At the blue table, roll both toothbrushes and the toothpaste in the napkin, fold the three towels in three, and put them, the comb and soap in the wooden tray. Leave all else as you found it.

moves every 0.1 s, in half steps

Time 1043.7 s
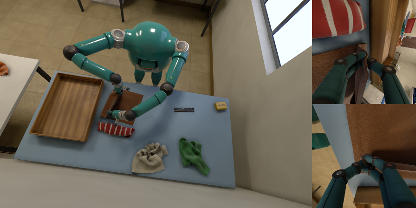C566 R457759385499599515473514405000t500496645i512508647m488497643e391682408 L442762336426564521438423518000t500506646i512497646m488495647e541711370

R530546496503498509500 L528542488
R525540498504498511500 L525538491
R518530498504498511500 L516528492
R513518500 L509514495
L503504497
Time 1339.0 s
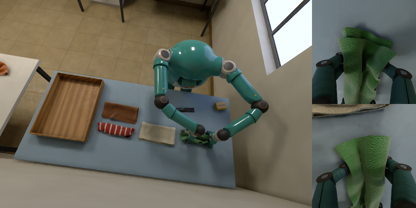C566 R592772301500600500516500599044t500470644i512531646m488531646e531700341 L631773294500600500484500401045t500531644i512468646m488469646e688693337

Rm500496500
Rt500501501i500497501
hold
Lt500500501
Rm500499501
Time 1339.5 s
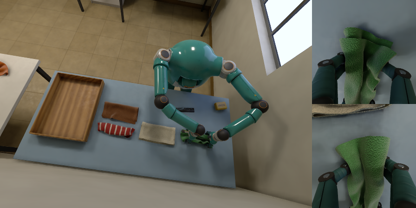C566 R592772301500600500516500599041t500471645i512528647m488529646e531700341 L631773294500600500484500401044t500531645i512470646m488470646e688693337

Li500500501m500500501
hold
L500502500t500499500
Li500501500m500501500
Rt500500501
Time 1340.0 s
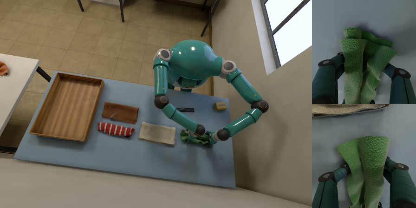C566 R592772301500600500516500599041t500471645i512528647m488529647e531700341 L631773294500600500484500401045t500532645i512470647m488470647e688693337

hold
hold
R500496500m500499500 L500496500
R500490500t500501500i500498500 L500490500
R499484498 L500484500
R500480500m500499500 L500480500
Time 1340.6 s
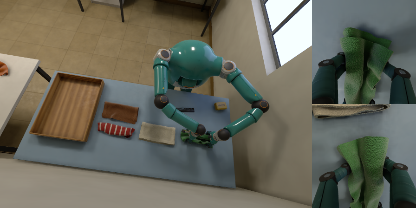C566 R592770300500600500516500599040t500471646i512527647m488528647e531699341 L631771294500600500484500401045t500532645i512470647m488470647e689692337

R500480500m500498500 L500480500
R500482500 L500482500i500501500
R500486500i500499500 L500484500
R500488500t500501500 L500488500
L501494502m500501500
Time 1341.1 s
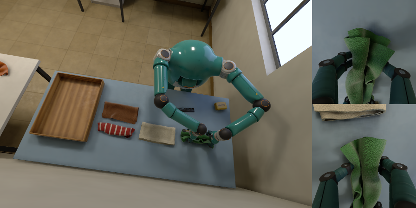C566 R592765300500600500516500599038t500472646i512526647m488527647e530697341 L631767294500600500484500401044t500531645i512471647m488470647e689690338

R500498500
Rt500501500i500499500m500499500 L500500500
Lt500499500i500501500
hold
Rt500501500i500499500m500499500
R500492500i500500499 L501492502
R501478502t500497500i500503500m500503500 L501480504t500501500i500498500m500499500
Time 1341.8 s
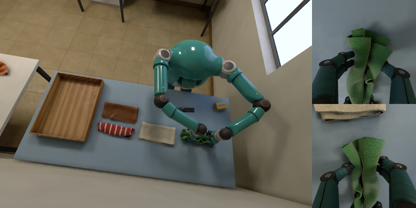C566 R592765300500600500516500599035t500473646i512525647m488526647e530696341 L631766294500600500484500401042t500531645i512471647m488471647e689690338

R499466503500498500500t500494500i500507500m500506500 L501466504500498500500t500503500i500496500m500497500
R499458504t500493500i500508501m500507500 L500458506m500496500
R499454504500498500500i500506500e496470501 L500456506500498500500
R499452504i500503500e498468501 L502454506
R499454504500498500500e497472503 L502452506500498500500t500501500e504472505
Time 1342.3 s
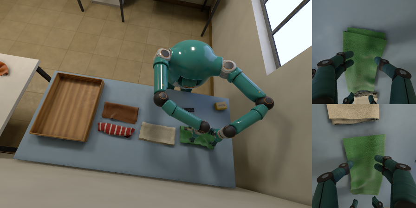C566 R592753301500600500514500599050t500466646i512533647m488533647e529690341 L631755296499600500486500401049t500533645i512468647m488467647e691685340

R499456504 L500456506
R499460503500498500500 L500460506500498500500
R499470503 L502470506
R501478502 L501478504502498499500
hold
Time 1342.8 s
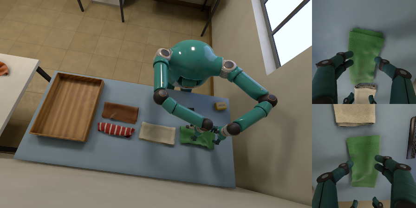C566 R591744302500600500513500599050t500466646i512533647m488533647e528685342 L632745297499600500488500401049t500534645i512468647m488467647e692680341

R500498500
hold
hold
R500504500t500492500i500508500m500508500 L500504500t500508500i500491500m500492500
R500508500t500484500i500517500m500517500 L499506498t500517500i500483500m500483500
R500510500t500477500i500524500m500524500 L499508498t500524500i500476500m500476500
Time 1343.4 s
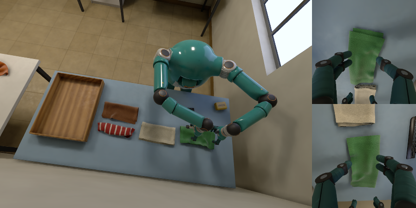C566 R591744302500600500513500599064t500459646i512540647m488540647e528685342 L631745297500600501488501401063t500541646i512460647m488460647e692680341

R500508500t500474500i500527500m500527500 L500510500t500528500i500473500m500473500
R502510499t500472499i500523500m500523500 L500510500t500527499i500476500m500477500
R502510499t500474495i500526494m500526494 L500510500t500524496i500473494m500473494
R500510500t500482494i500520493m500520493 L499510498t500522491i500476490m500476490
R500512500t500489494 L500510500
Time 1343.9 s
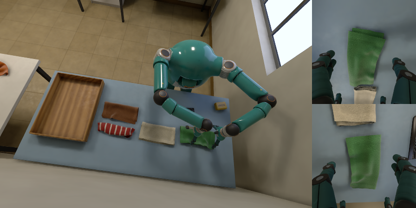C566 R592747302500600500513500599126t500420643i512578644m488578644e528686342 L631748297500600501488501401126t500580642i512421643m488421643e691681340

R500512500t500493496 L500510500t500509494
R500512500t500496498 L500512500i500497498
R500512500t500499500 L499512498
R500512500 L499512498
R500512500 L499512498
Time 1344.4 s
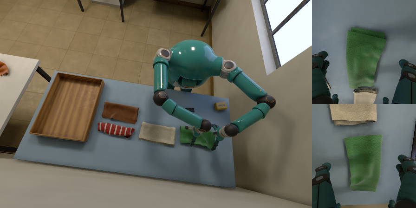C566 R592750302500600500513500599126t500414640i512584641m488584641e528688341 L631751297500600501488501401126t500589636i512412638m488412638e691683340

R500512500t500501500 L500512500
R502512499 L500512500
R503514501 L500512500
R500514500 L499514498
R500512500 L499514498
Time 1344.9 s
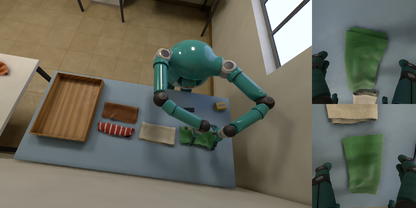C566 R592754302500600500513500599126t500415640i512584641m488584641e528690341 L631755297500600501488501401126t500589636i512412638m488412638e691684340

R500514500 L500514500
R500514500 L500514500
R500514500e502500499 L500514500
R500514500 L501514497
R500514500 L499514498
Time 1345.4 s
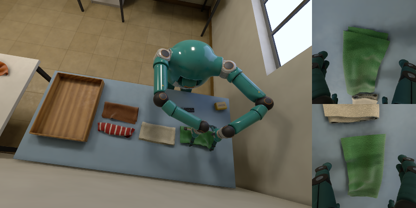C566 R592757302500600500513500599126t500415640i512584641m488584641e529692341 L631759296500600501488501401126t500589636i512412638m488412638e691686339

R500514500 L500514500
R500514500 L500514500
R500514500 L500512500
R500514500 L499514498
R500514500 L499514498
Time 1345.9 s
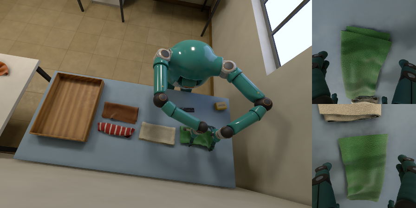C566 R592761302500600500513500599126t500415640i512584641m488584641e529694341 L631763296500600501488501401126t500589636i512412638m488412638e690688339

R500514500 L500514500
R500514500 L500514500
R500516500 L500516500
R500518500 L500518500
R500518500 L500520500
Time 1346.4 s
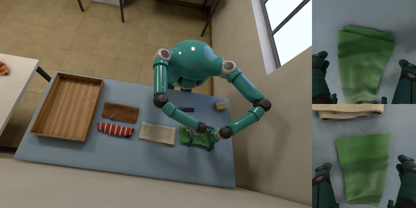C566 R592766302500600500513500599126t500415640i512584641m488584641e529697341 L631767296500600501488501401126t500589636i512412638m488412638e690690338

R500516500 L499520498
R500516500 L499518498
R500518500 L500518500e497500499
R500518500 L500518500
R500516500 L500516500
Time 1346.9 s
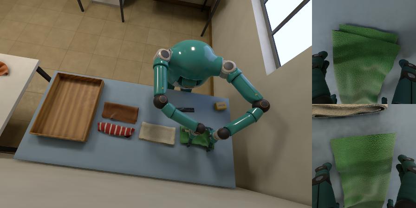C566 R592771302500600500513500599126t500415640i512584641m488584641e529699341 L631772296500600501488501401126t500589636i512412638m488412638e689692338

R500514500 L502516499
R502512499 L502514499
R502510499 L500512500
R500508500 L500508500
R498506501 L500504500
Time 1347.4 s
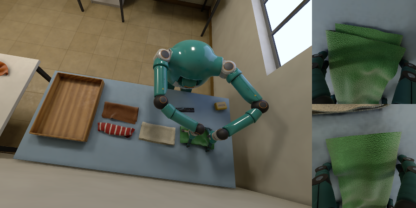C566 R592774302500600500513500599126t500415640i512584641m488584641e530701341 L631776296500600501488501401126t500589636i512412638m488412638e689694337

hold
hold
R500500500
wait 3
L499498498
hold
L498500501
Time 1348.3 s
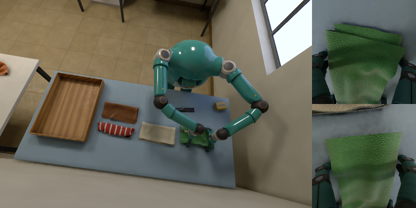C566 R592774302500600500513500599126t500415639i512584641m488584641e530701341 L631776296500600501488501401126t500589636i512412638m488412638e689694337

hold
Rt500503502i500498501m500499501 L500500500t500498501i500501501m500501501
R500498500t500509504i500494503m500494503 L500498500t500494504i500505503m500505503
Rt500515507i500489505m500489505 L500496500t500495504i500505504m500505504
R500496500t500516506i500488505m500488505 L500496500i500504503m500505503
Rt500513505i500490504m500490504 L500496500t500496503i500505503m500505503
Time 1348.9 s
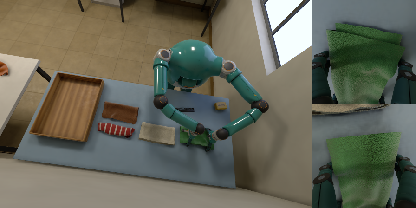C566 R592773302500600499513501599126t500425644i512575645m488576645e530701341 L631775296500600501488501401126t500585640i512416641m488416641e689693337

R501500502t500515506i500488505m500488505 L500496500t500497501i500503501m500503501
R501500502t500514505i500489504m500489504 L500496500t500491504i500507503m500506503
Rt500514505i500490504m500490504 L500496500t500486505i500511504m500510504
R499502503t500513502i500491502m500491502 L500496500t500486506i500512505m500511505
Rt500512502 L500496500t500486505i500512505m500512505
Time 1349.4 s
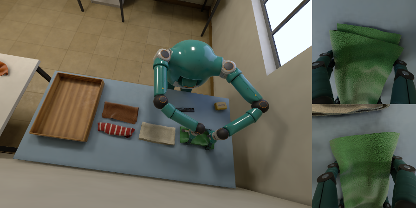C566 R592772302500600499513501599112t500436649i512564649m488564649e530700341 L631774296500600501488501401126t500573645i512426645m488425645e689693337

Rt500510501i500494501m500494501 Lt500487505i500511505m500512505
Rt500505500i500497500m500497500 L502500499t500491503i500507503m500508503
Rt500503498i500498499m500498499 Lt500495501i500504501
Ri500499499m500499499
R500506500t500500498 L500502500t500499500m500501500
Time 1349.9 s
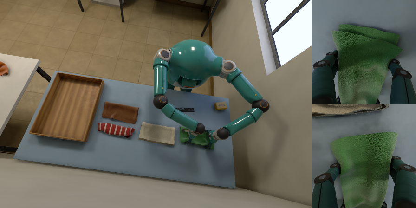C566 R592772302500600500513500599099t500443648i512559649m488559649e530700341 L631773296500600500488500401109t500562649i512436649m488436650e689692337

Ri500500499m500500499 Lt500501499i500500499m500499499
Rt500498499 Lt500502498
Rt500498499i500500499m500500499 Lt500503498i500498498m500498498
Rt500498499i500501499m500501499 Lt500502499i500499499
Rt500496499i500503499m500502499 Lt500501499m500500499
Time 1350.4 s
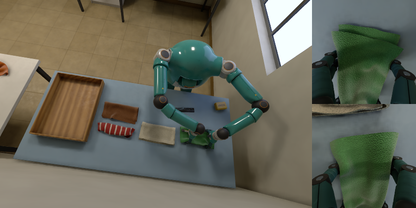C566 R592772302500600500513500599101t500441646i512559648m488560648e530700341 L631773296500600501488501401112t500565647i512436648m488435648e689692337

Rt500494499i500504499m500504499 Li500500499
Rt500494499i500504499m500504499 Lm500500499
Rt500495499m500504499 Lt500501499
hold
Ri500501500m500501500 Lt500500499
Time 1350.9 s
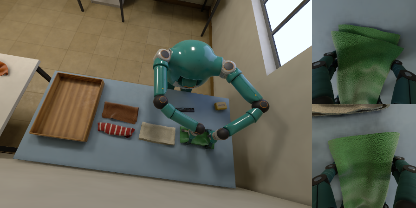C566 R592772302500600500513500599113t500434645i512564647m488564646e530701341 L631773296500600501488501401112t500565646i512436647m488435647e689692337

Rt500500501
Rt500507500i500495500m500494500 Lt500496501i500504501m500503501
Rt500507500 Lt500490502i500508502m500508502
Rt500505500i500495500 Lt500484502i500513502m500513502
Rt500502500i500495500m500494500 Lt500485501i500511501m500512501
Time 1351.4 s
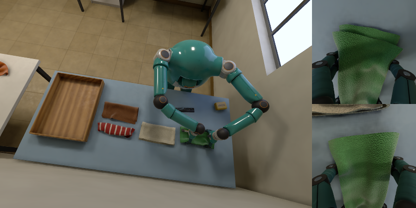C566 R592772302500600500513500599103t500440645i512559646m488559646e530701341 L631773296500600501488500401093t500554648i512444649m488444649e689692337

Ri500495500m500494500 Lt500489500i500509500m500509500
Rt500502500i500495500m500494500 Lt500492500i500507500m500506500
Rt500503500i500494500m500494500 Lt500493499i500508499m500506499
Rt500504500i500494500m500494500 Lt500492498i500509499m500507499
Rt500504500i500494500m500494500 Lt500491498i500510499m500509499
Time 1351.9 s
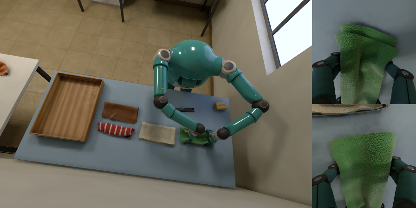C566 R592772302500600500513500599091t500443645i512552646m488550646e530701341 L631773296500600501488501401070t500542646i512455648m488455648e689692337

Rt500504500i500494500m500494500 Lt500490498i500511499m500510499
Rt500504500i500494500m500494500 Lt500486497i500514498m500514498
Rt500505500i500494500m500494500 Lt500485497i500515498m500515498
Rt500505500i500494500m500494500 Lt500486497i500514498m500515498
Rt500505500i500494500m500494500 Lt500488498i500513498m500513498
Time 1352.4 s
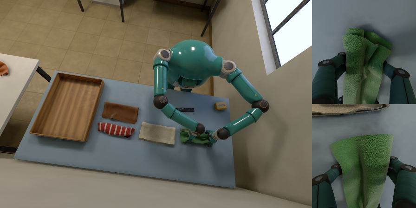C566 R592772302500600500513500599078t500449645i512544646m488543646e530701341 L631773296500600501488501401034t500524643i512473645m488473645e689692337

Rt500505500i500494500m500495500 Lt500489498i500511498m500512498
Rt500505500i500495500m500495500 Lt500491498i500510498m500510498
Rt500504500i500495500m500495500 Lt500492499i500509499m500509499
Rt500504500i500495500m500495500 Lt500492499i500508499m500508499
Rt500505500i500495500m500495500 Lt500492498i500508499m500508499
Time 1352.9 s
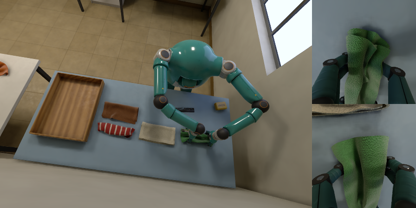C566 R592772302500600500513500599066t500455645i512538646m488537646e530701341 L631773296500600501488501401020t500517643i512481645m488480645e689692337

Rt500505500i500495500m500495500 Lt500491497i500509498m500509498
Rt500505500i500495500m500495500 Lt500490497m500509498
Rt500505500i500495500 Li500509498m500509498
Rt500505500i500496500m500496500
Rt500505500i500495500m500496500 Li500510497m500510497
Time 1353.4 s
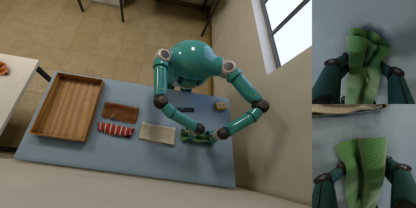C566 R592772302500600500513500599054t500461645i512533646m488532646e530701341 L631773296500600501488500401018t500517643i512482646m488481646e689692337

Rt500505500m500496500 Lt500489497
Rt500505500i500496500m500496500
Rt500505500i500496500m500496500 Li500510497
Rt500505500i500496500m500496500 Lt500489496m500510497
Rt500505500i500496500m500496500 Li500511497
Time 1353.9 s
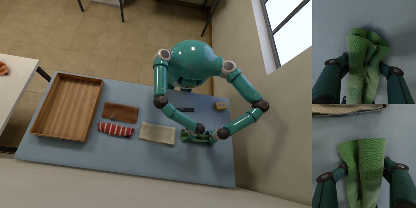C566 R592772302500600500513500599044t500466645i512527646m488526646e530700341 L631773296500600500488500401017t500516644i512482646m488482646e689692337

Rt500505500i500496500m500496500
Rt500505500i500496500m500496500 Lm500511497
Rt500505500i500496500m500496500
Rt500505500i500496500m500496500
Rt500505500i500496500m500496500 Lt500488496
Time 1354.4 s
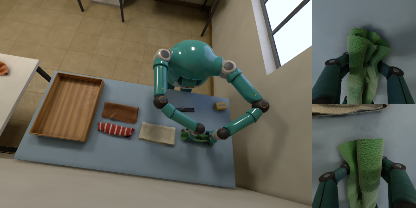C566 R592772302500600499513501599035t500471646i512523646m488521646e530700341 L631773296500600500488500401017t500516644i512482646m488482646e689692337

Rt500506499i500496500m500496500
Ri500495500m500496500
Rt500506500i500495500m500496500 Li500511496
Ri500495500m500495500
Rt500505500i500495500m500495500
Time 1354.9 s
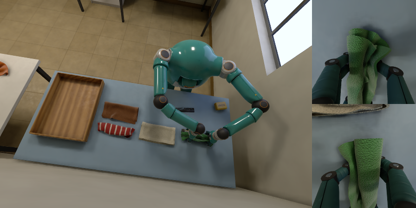C566 R592772302500600500513500599027t500475646i512519647m488518647e530700341 L631773296500600500488500401017t500516644i512482646m488482646e689692337

Rt500506500i500494500m500495500
Rt500502499i500494499m500494499
Ri500493499m500493499
Ri500493499m500493499
Rt500502499
Rt500502499i500493499m500493499
Rt500502499i500493499
Rt500502499i500493499m500493499
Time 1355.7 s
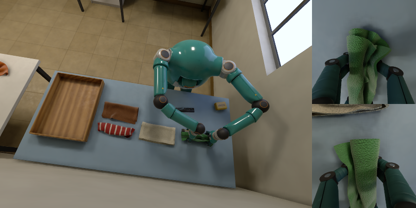C566 R592772303500600500513500599024t500471646i512512647m488511647e530700341 L631773296500600500488500401017t500516644i512482646m488482646e689692337

Rt500501499i500493499m500493499
Ri500493499m500493499
Rt500501500i500493499m500493499
Rt500501500i500493499m500493499
Ri500493499m500492499
Rt500502499i500492499m500492499
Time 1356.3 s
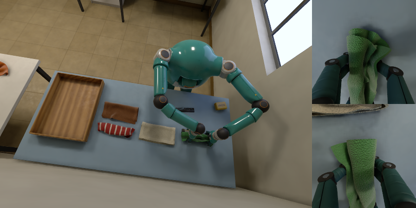C566 R592772303500600500513500599023t500467646i512507648m488507648e530700341 L631773296500600500488500401017t500516644i512482646m488482646e689692337

Rt500504499i500496498m500495498
Rt500511498i500492496m500492496
Rt500518496i500488494m500488494
Rt500519495i500487494m500487494
hold
